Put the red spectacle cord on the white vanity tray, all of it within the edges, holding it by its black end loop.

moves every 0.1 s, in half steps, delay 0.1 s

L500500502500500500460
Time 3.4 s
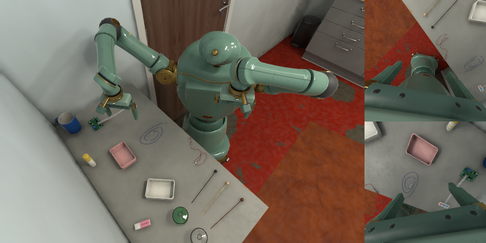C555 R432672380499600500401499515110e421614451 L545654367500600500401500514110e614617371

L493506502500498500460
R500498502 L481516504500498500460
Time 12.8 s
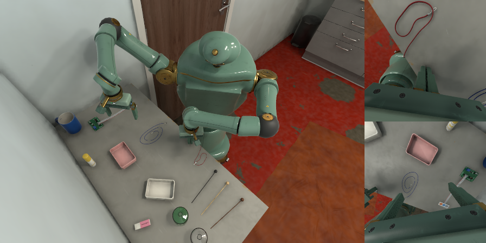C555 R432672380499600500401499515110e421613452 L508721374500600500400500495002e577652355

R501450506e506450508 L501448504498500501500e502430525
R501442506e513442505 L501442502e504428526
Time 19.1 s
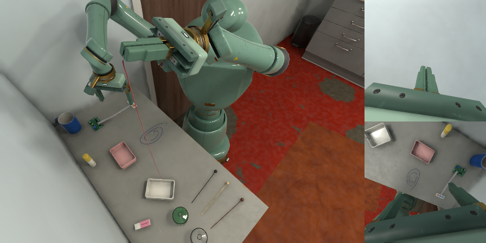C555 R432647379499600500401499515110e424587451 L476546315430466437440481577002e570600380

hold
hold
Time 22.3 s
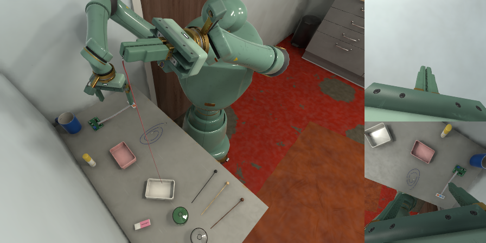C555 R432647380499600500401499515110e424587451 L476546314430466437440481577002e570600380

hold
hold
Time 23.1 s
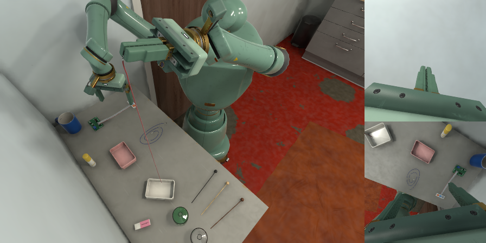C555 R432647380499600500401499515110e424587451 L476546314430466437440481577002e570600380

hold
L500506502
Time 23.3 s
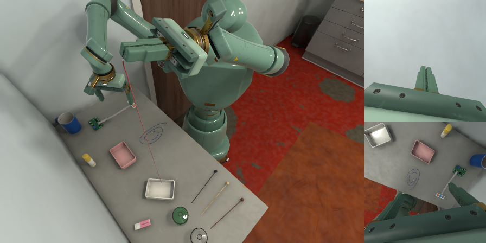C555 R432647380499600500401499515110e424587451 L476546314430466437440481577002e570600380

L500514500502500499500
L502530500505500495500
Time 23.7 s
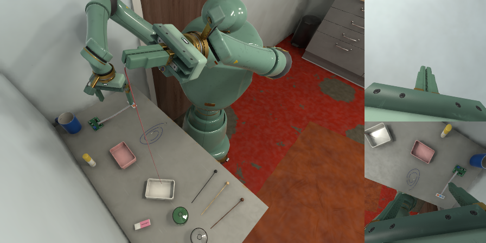C555 R432647380499600500401499515110e424587451 L476552314429469436439481577002e573602377

L499562498509500490500
L495568495509500490500
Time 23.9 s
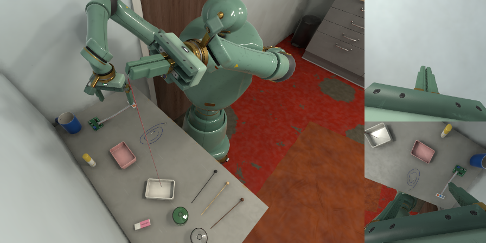C555 R432647380500600500401500515110e424587451 L476559314428474435438481576002e576603375

L496570493509500490500
L494570490511500490500
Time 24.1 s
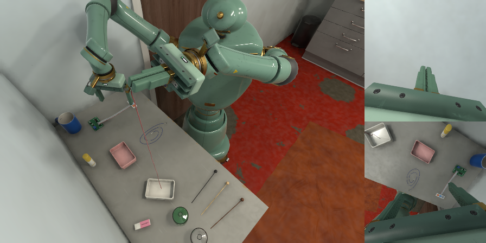C555 R432647380500600500401500515110e424587451 L475566313428478434437480575002e577605373

L494570492509500488500
L495570495509500488500
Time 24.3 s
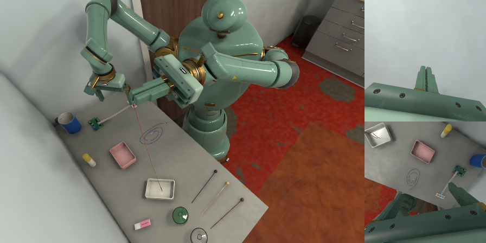C555 R432647379500600500401500515110e424587451 L474573312427484434437480575002e578607372

L499570498509500490500
L500570498511500490500
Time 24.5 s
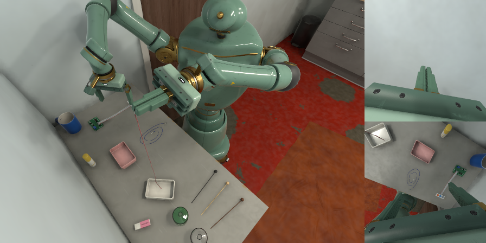C555 R432647380500600500401500515110e424587451 L474581312426488433436480574002e580609371

L499570498511500490500
L499568498509500488500
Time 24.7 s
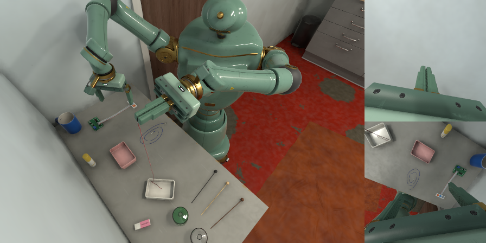C555 R432647379499600500401499515110e424587451 L474588311426493433435480573002e581611369

L498572500509500488500
L500570500509500490500
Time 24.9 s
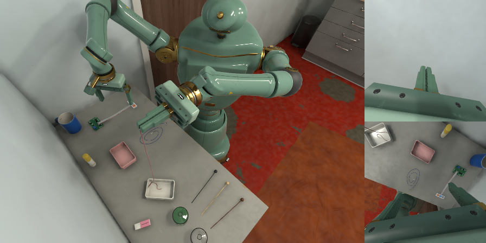C555 R432647380500600500401500515110e424587451 L474596311426499433434480573002e582612369

L500570500511500490500
L498570500511500490500
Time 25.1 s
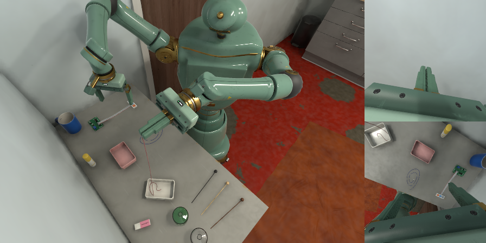C555 R432647379499600500401499515110e424587451 L474603311426504433434480572002e583614368

L498570500509500490500
L500570500509500488500
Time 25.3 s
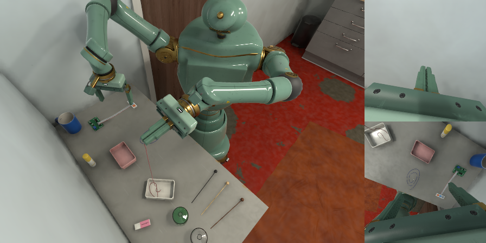C555 R432647380499600500401499515110e424587451 L473611311426508433433480571002e583616367

L500570498509500488500
L498570500509500490500
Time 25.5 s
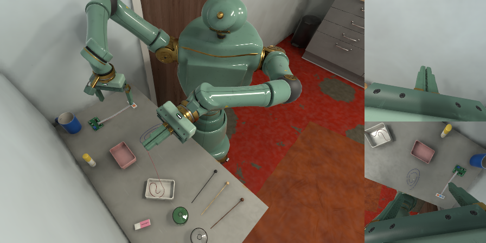C555 R432647379499600500401499515110e424587451 L474618311427514433432481571002e583618366

L498570500511500490500
L498570500511500490500
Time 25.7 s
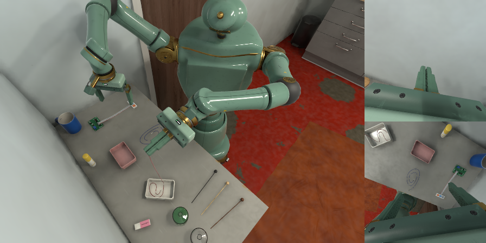C555 R432647379499600500401499515110e424587451 L473626310427519434431480570002e583620366

L500570500509500490500
L500572500509500488500
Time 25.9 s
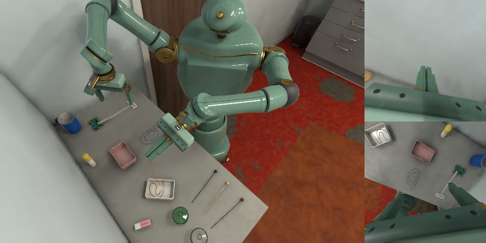C555 R432647380499600500401499515110e424587451 L473633310428523435431480569002e582622365

L500570498509500488500
L500572498511500490500
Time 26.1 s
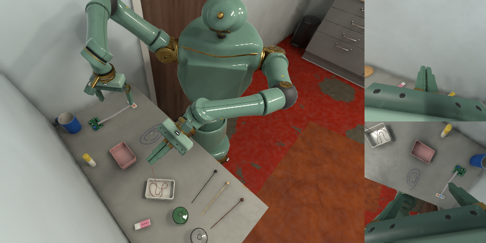C555 R432647380499600500401499515110e424587451 L473641310429529436430481569002e582624365

L500572500511500490500
L498570500509500490500
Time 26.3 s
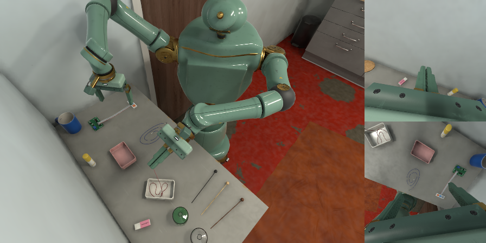C555 R432647379499600500401499515110e424587451 L473649310430533437429481568002e581627364

L498570500509500490500
L498570500509500490500
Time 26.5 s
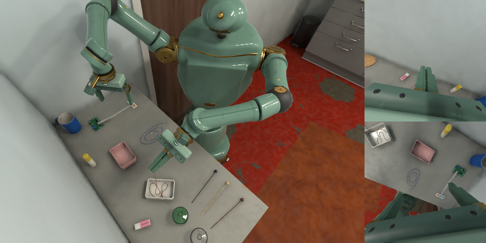C555 R432647380499600500401499515110e424587451 L473656310431538438429481567002e579629364

L500572500509500488500
L500570500509500490500
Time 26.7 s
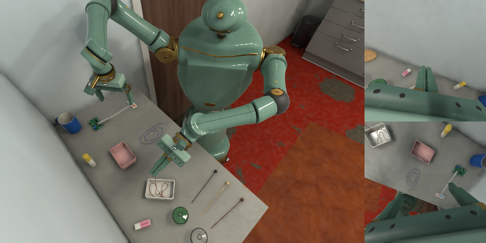C555 R432647379499600500401499515110e424587451 L473664309433543439428482567002e578632364

L500572500511500490500
L500570500511500490500
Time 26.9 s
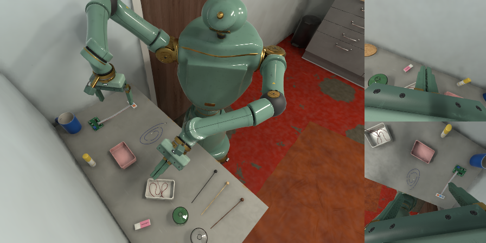C555 R432647380499600500401499515110e424587451 L473671309435547441427482566002e576634364

L500570500509500488500
L500570500509498490500
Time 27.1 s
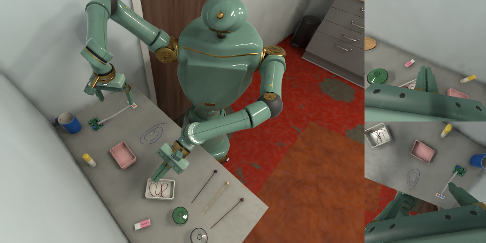C555 R432647379499600500401499515110e424587451 L472679309437552443427483566002e574637365

L500572500509498490500
L500572500509500490500
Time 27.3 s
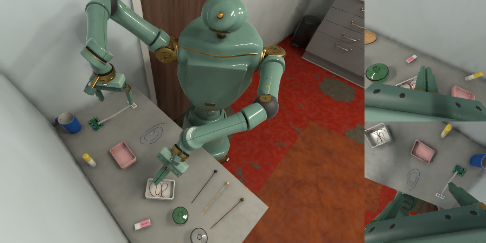C555 R432647380499600500401499515110e424587451 L472687309439556444426483565002e572640366

L500570500509500490500
L500570500509500490500
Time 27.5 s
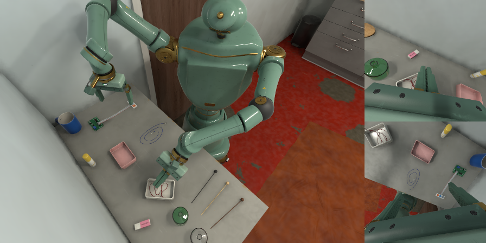C555 R432647379499600500401499515110e424587451 L472694309441560446425484564002e569644367

L500568502509500490500
L501564504509500490500
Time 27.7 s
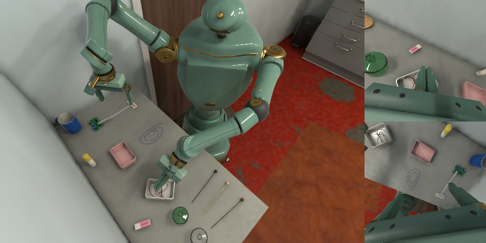C555 R432647380499600500401499515110e424587451 L472702309443564448425485564002e566648368

L500560508508500492500
L500550508506500491500
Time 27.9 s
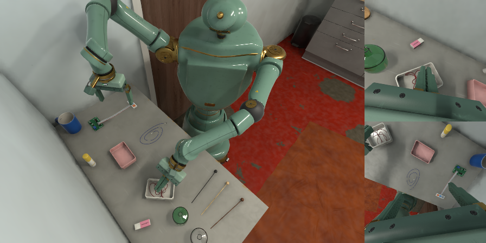C555 R432647379499600500401499515110e424587451 L472708310445567450424485563002e564651370

L501540504506500493500
L501528502
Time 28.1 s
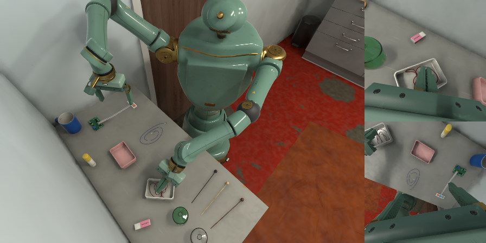C555 R432647379499600500401499515110e424587451 L472713310447570452424486563002e561654371

L501518502502498499500
hold
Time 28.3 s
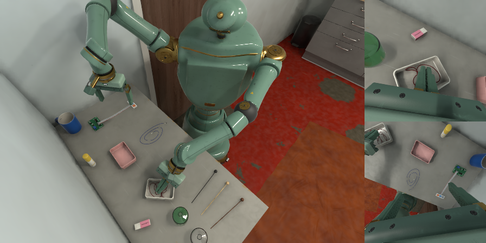C555 R432647379499600500401499515110e424587451 L472715310448570452423486563002e561655372

hold
hold
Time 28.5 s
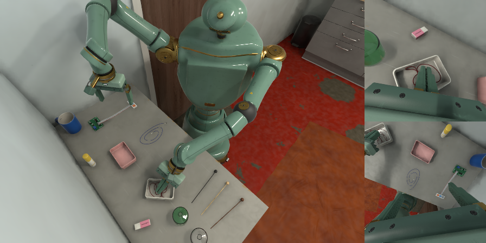C555 R432647380499600500401499515110e424587451 L472715310448571452423486562002e560655372

L500500500
L500500500500502500518
hold
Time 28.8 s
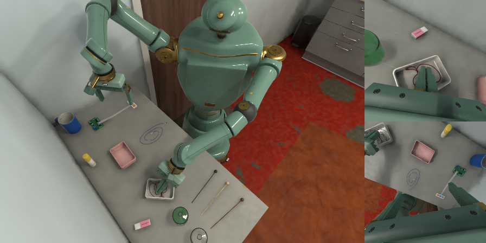C555 R432647379499600500401499515110e424587451 L472715310448571452423486563002e560656372

L502498500
hold
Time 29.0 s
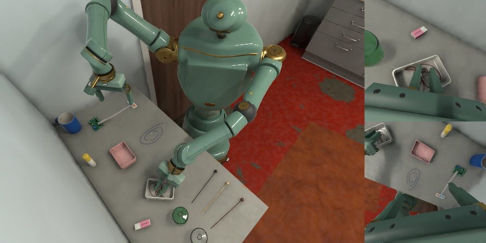C555 R432647380499600500401499515110e424587451 L472715310448571453424486563020e560656372

L502496500
L503488505
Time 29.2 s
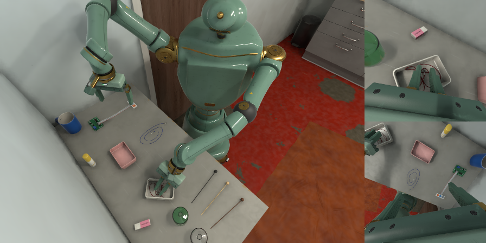C555 R432647379499600500401499515110e424587451 L472715310448571453424486563020e560655372

L508474508
L515452514
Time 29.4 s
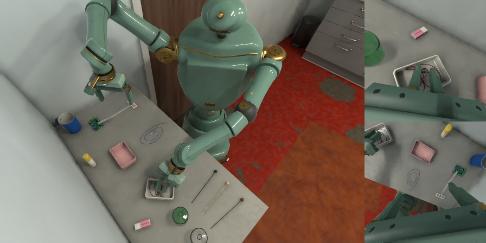C555 R432647379500600500401500515110e424587451 L472714311448571452424486563020e562653371

L522436520e546450470
L527422525
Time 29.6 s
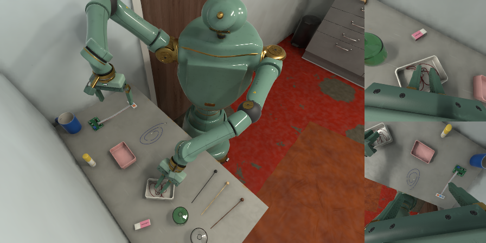C555 R432647379500600500401500515110e424587451 L474708312448571452424486563020e567648368

L529414526
L528412527
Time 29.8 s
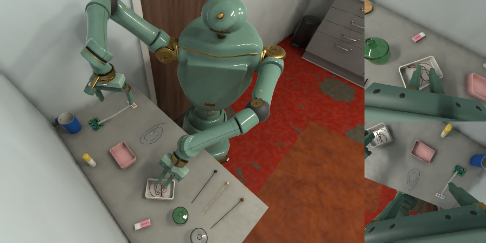C555 R432647379500600500401500515110e424587451 L477700315447570452424486563020e573641365

L526418527
L521436522
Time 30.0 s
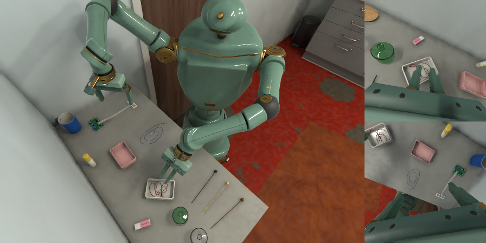C555 R432647380500600500401500515110e424587451 L480691318447570452424486563020e577634364

L513458513
L506478508
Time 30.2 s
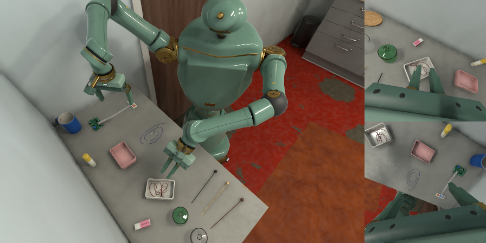C555 R432647380500600500401500515110e424587451 L482685319447570452424486563020e579630364

hold
hold
